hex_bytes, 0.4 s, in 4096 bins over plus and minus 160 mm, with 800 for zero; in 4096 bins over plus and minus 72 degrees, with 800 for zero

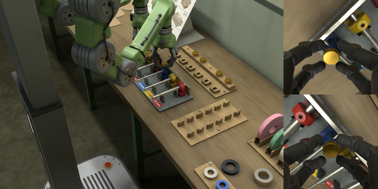R 53 914 1265, 0 100 0, 98 0 -19, 18, tips 19 -18 146, 18 16 145, -18 16 145, -18 -15 146. L -38 913 1434, 0 100 -1, -29 -1 -96, 16, tips 19 16 145, 18 -16 146, -18 -15 146, -18 16 145. Base. Camera 1001, -3 65 76, 100 4 0

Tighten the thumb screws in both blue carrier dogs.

7F78058018007FF7E4BF37F57F880B8008008008008008008007FB8007FB7FD80A7FF8007E4C078008108058007FB8028007F37F8800800800800800800
